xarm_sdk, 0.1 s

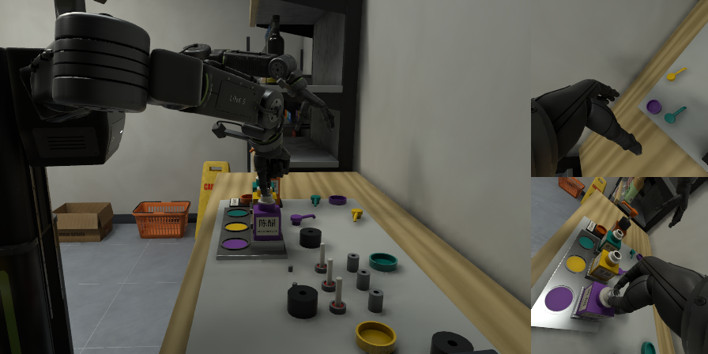R 442 -204 1007, 1 1 -100, 48 88 1, 7, tips 13 24 105, 13 50 106, 5 38 54, -9 35 49, -18 35 44. L 662 130 1092, 1 0 -100, -92 40 0, 81, tips 13 10 103, 18 -89 104, 3 -90 105, -11 -90 102, -24 -88 86. Base. Camera 275 -942 1217, 21 95 -24, 98 -22 0
right.set_servo_cartesian([442.0, -203.8, 1006.8, 179.5, 0.1, 151.6])
right.set_gripper_position(75)
right.move_thumb(12.7, 24.4, 104.7)
right.move_index(12.9, 50.3, 106.4)
right.move_middle(5.5, 37.9, 54.0)
right.move_ring(-8.7, 35.0, 48.7)
right.move_little(-18.2, 34.7, 44.2)
left.set_servo_cartesian([661.9, 129.7, 1092.0, -179.7, 0.2, -113.3])
left.set_gripper_position(850)
left.move_thumb(12.7, 10.3, 103.3)
left.move_index(17.7, -89.0, 104.3)
left.move_middle(3.3, -89.5, 105.2)
left.move_ring(-10.5, -90.1, 102.1)
left.move_little(-23.6, -87.9, 85.7)
base.move(0.0, 0.0, 0.0)

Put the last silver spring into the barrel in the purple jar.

right.set_servo_cartesian([442.2, -203.6, 1012.1, 179.5, 0.2, 151.6])
right.set_gripper_position(96)
right.move_thumb(12.7, 22.4, 104.7)
right.move_index(12.9, 52.3, 106.4)
right.move_middle(5.5, 37.9, 53.8)
right.move_ring(-8.9, 35.1, 48.5)
right.move_little(-17.9, 34.7, 44.2)
left.set_servo_cartesian([661.8, 129.7, 1092.1, -179.7, 0.2, -113.3])
